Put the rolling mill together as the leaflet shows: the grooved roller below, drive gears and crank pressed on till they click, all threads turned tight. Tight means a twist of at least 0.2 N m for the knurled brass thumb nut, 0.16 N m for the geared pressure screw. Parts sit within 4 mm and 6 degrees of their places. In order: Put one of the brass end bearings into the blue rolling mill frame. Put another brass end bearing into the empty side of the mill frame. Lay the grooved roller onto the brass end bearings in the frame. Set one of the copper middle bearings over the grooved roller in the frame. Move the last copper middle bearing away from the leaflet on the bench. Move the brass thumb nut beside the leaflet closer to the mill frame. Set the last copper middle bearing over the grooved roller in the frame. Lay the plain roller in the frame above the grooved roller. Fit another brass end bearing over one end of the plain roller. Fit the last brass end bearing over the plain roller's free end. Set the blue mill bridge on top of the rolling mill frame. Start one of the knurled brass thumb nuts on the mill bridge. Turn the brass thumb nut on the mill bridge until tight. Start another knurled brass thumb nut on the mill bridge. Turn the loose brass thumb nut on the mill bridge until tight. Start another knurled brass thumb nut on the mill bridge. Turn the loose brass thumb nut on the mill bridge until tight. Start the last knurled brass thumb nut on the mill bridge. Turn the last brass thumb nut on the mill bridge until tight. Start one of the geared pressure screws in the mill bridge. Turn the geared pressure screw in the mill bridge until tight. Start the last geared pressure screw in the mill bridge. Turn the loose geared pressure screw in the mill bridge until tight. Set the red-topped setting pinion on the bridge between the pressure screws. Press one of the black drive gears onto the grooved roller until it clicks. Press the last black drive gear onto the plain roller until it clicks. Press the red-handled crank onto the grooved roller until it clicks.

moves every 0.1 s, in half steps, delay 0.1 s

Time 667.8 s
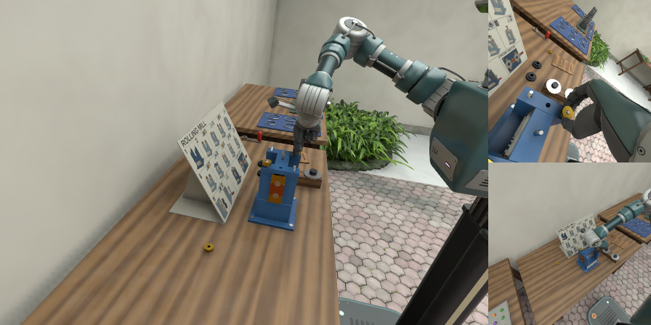C528 R554588445499600499538501592017t514532623i523565625m507564625r490541556l478542551e585507483

R497492497498614501500e497518508
R499492498498614501500t505530487i498483494e506518519
R499492498497614500500e515516529
R500494500497614500500e524526546
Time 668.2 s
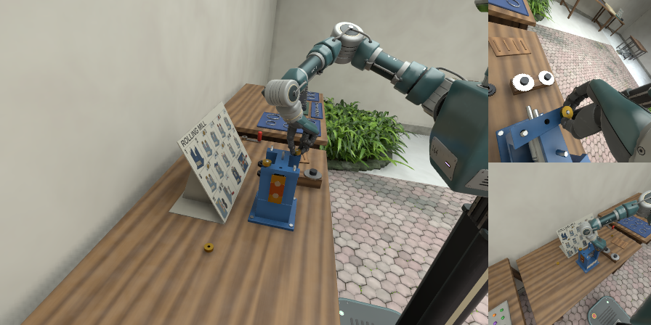C528 R553588445499600499593502537017t514532623i523565625m507564625r490543556l478542551e584510484

R502494499497614500500t505529487m498484493
R502494499498614501500
R502494499498614501500t504529488i498484494m499485493
R504494499498614501500e567498561
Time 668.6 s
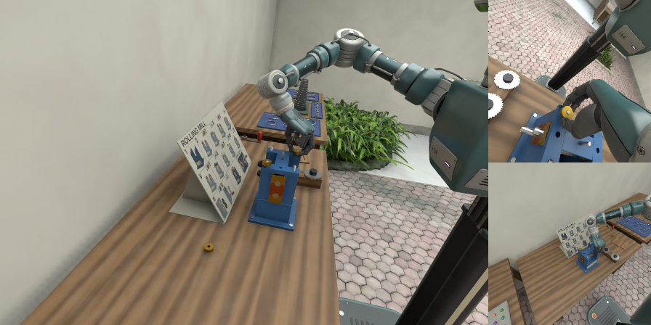C528 R553588446499600499587501451017t515532624i524565625m506563625r490543556l478542551e593515497

R504496499498614501500
R504496499500614500500
R506496498500614500500e591510561
R506496498500612500500e593520557
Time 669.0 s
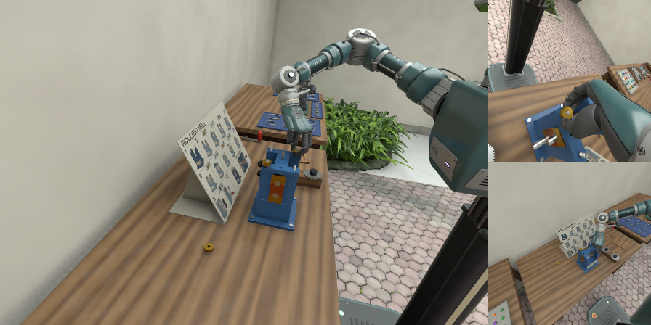C528 R553588446499600499534500406017t514531624i524564625m507563625r490543556l478542551e605514506

R506496498498608501500e586520547
R506498498498600501500
R505496496498582501500
R505496496500546500500
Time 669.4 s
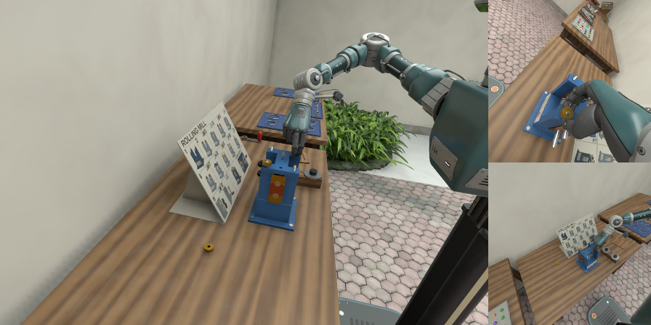C528 R554588446499600498463498407017t513531624i524563625m507563625r490543556l478542551e622516515

R503496495501516502500
Rt507530487i497486495m498485493
hold
Rt504519493i498491497m499491496
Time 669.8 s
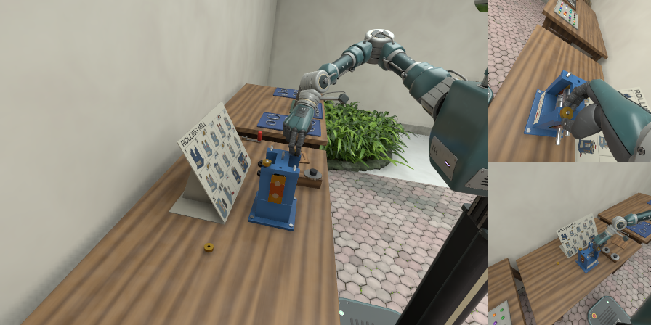C528 R554588446499600498450498413017t514531624i524564625m506563625r490543556l478542551e625513516

R505496496502496499500t500503499i500498499m501499499
R503496497502490499500t499499500i501500500m501501500e500518506
R503498497503476500500t499499500i501501500m501502500
R503498497501454502500t499499500i501502500m501502500e480544504
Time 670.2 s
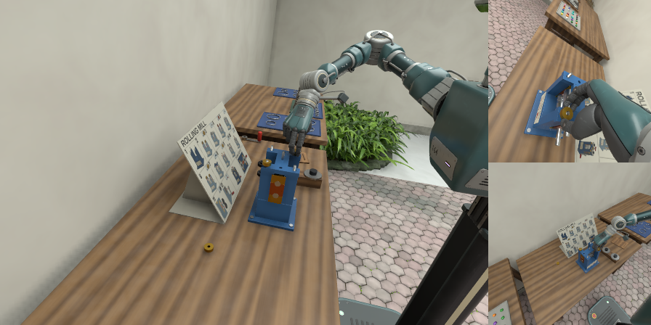C528 R554587446499600498454498411021t514529624i524565625m506565625r490543556l478542551e625514516

R500498497500422500500t500498500i500502500m501502500
R499500498500400500500t500493500i500506500m501506500r500498502l500499502
R499498496500388500500t501493500i499505500m500506500r500499504l500499503
R499496496500384500500t501496500m499504500r500498507l501498506
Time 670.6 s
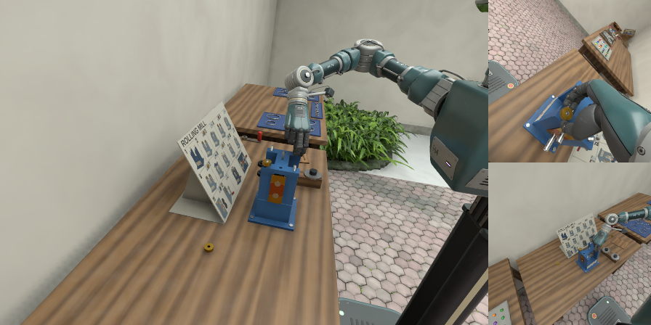C528 R554587446499600499518499402032t513523624i524570625m507571625r490542557l478541552e612522512

R499496496500382500500t501499500m499501500r500499506l501499504
R500496497501382502500t501500500r500500504
R500498497503382500500r500500502l500500502e421490434
R500498497503384500500r500500502
